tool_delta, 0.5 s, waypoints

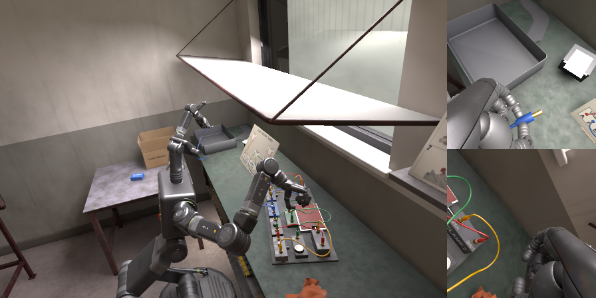R 214 740 917, 5 93 -37, 99 0 14, 13, tips 17 27 106, 17 67 108, 6 44 74, -9 40 66, -21 39 59. L -200 747 1975, 49 81 -33, -2 -37 -93, 1, tips 19 -34 106, 19 -56 107, 6 -45 62, -10 -43 56, -22 -42 51. Base. Camera 1025, -6 42 90, 99 13 0

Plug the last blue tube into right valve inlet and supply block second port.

R500500500500500500501t500500500i500500500m500500499l500500500 L538546464504492565499t501491495i502509495m500500500r500500500l500500500 B500500500
